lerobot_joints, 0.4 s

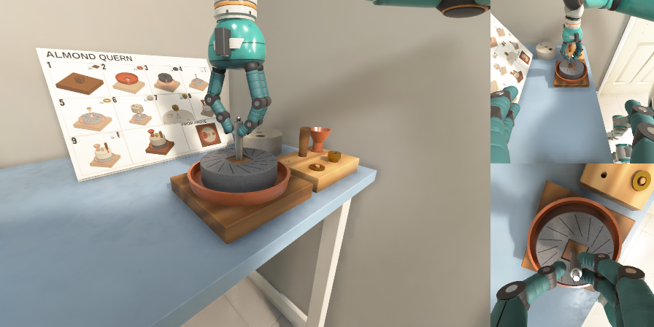R joints 88 66 -55 105 90 -98 -156, 491 -216 931, 0 0 -100, -83 -56 0, 14, tips 0 -16 146, 12 15 147, -12 15 147. L joints 66 62 -3 109 -65 86 -116, 455 143 1131, 7 -83 -56, -100 -8 0, 126, tips 0 75 145, 12 -74 147, -12 -74 147. Torso joints 430. Base. Head -31 22. Camera 182 -48 1003, 80 -48 -37, -51 -86 0
{"right_j1.pos": 87.9, "right_j2.pos": 66.1, "right_j3.pos": -54.7, "right_j4.pos": 104.9, "right_j5.pos": 89.8, "right_j6.pos": -97.7, "right_j7.pos": -155.8, "right_grip.pos": 11, "right_thumb_x.pos": 0.0, "right_thumb_y.pos": -16.2, "right_thumb_z.pos": 145.6, "right_index_x.pos": 11.5, "right_index_y.pos": 15.2, "right_index_z.pos": 146.8, "right_middle_x.pos": -11.5, "right_middle_y.pos": 15.2, "right_middle_z.pos": 146.6, "left_j1.pos": 66.2, "left_j2.pos": 62.0, "left_j3.pos": -3.0, "left_j4.pos": 108.6, "left_j5.pos": -64.7, "left_j6.pos": 85.7, "left_j7.pos": -115.7, "left_grip.pos": 100, "left_thumb_x.pos": 0.0, "left_thumb_y.pos": 75.1, "left_thumb_z.pos": 145.4, "left_index_x.pos": 11.5, "left_index_y.pos": -74.1, "left_index_z.pos": 146.5, "left_middle_x.pos": -11.5, "left_middle_y.pos": -74.1, "left_middle_z.pos": 146.5, "t1.pos": 430.3, "forward.pos": 0.0, "left.pos": 0.0, "turn_left.pos": 0.0, "pan.pos": -31.0, "tilt.pos": 21.9}

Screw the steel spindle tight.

{"right_j1.pos": 87.9, "right_j2.pos": 66.1, "right_j3.pos": -54.6, "right_j4.pos": 104.8, "right_j5.pos": 89.9, "right_j6.pos": -97.8, "right_j7.pos": -156.7, "right_grip.pos": 2, "right_thumb_x.pos": 0.0, "right_thumb_y.pos": -8.1, "right_thumb_z.pos": 145.6, "right_index_x.pos": 11.5, "right_index_y.pos": 7.2, "right_index_z.pos": 146.8, "right_middle_x.pos": -11.5, "right_middle_y.pos": 13.8, "right_middle_z.pos": 146.4, "left_j1.pos": 66.3, "left_j2.pos": 62.0, "left_j3.pos": -3.0, "left_j4.pos": 108.6, "left_j5.pos": -64.7, "left_j6.pos": 85.7, "left_j7.pos": -115.7, "left_grip.pos": 100, "left_thumb_x.pos": 0.0, "left_thumb_y.pos": 75.2, "left_thumb_z.pos": 145.4, "left_index_x.pos": 11.5, "left_index_y.pos": -74.1, "left_index_z.pos": 146.5, "left_middle_x.pos": -11.5, "left_middle_y.pos": -74.1, "left_middle_z.pos": 146.5, "t1.pos": 430.3, "forward.pos": -0.1, "left.pos": -0.1, "turn_left.pos": 0.0, "pan.pos": -31.0, "tilt.pos": 21.9}
